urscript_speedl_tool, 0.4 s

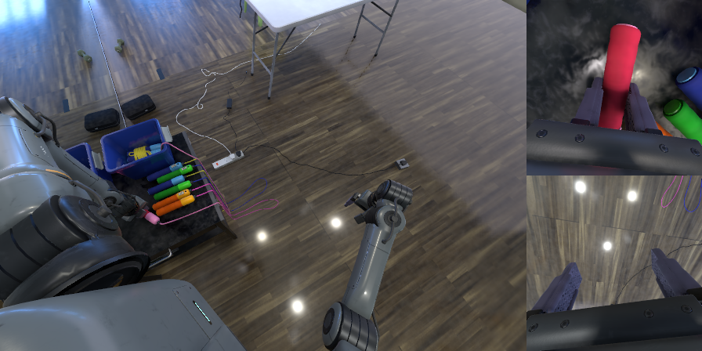R 364 731 174, 0 100 0, -73 0 68, 94. L -551 880 215, -22 97 13, 51 0 86, 31. Base. Head 43 66. Camera 900, 0 91 41, 100 0 0

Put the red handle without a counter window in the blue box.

speedl(in_tool([0.000, 0.000, 0.000, 0.00, 0.00, 0.00]), a=5) # right
rq_move(0) # right
speedl(in_tool([-0.093, -0.011, -0.120, 0.12, 0.01, -0.17]), a=5) # left
rq_move(200) # left
set_base([0.000, 0.000, 0.000])
set_head([0.00, 0.00])
